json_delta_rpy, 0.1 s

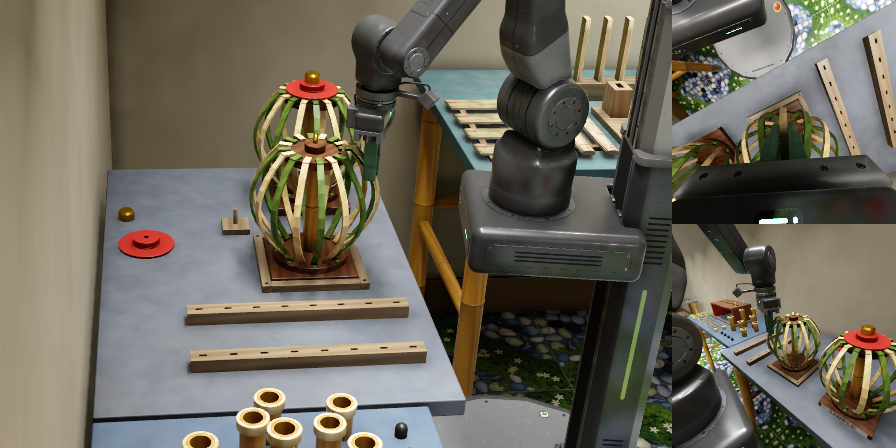R 350 108 958, 0 0 -100, 21 98 0, 10. Base. Camera 410 1807 1742, 0 -89 -46, -100 -2 5

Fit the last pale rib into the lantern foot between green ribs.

{"arm": {"position": {"x": 1.7, "y": -0.2, "z": -0.7}, "grip": 0.00}}
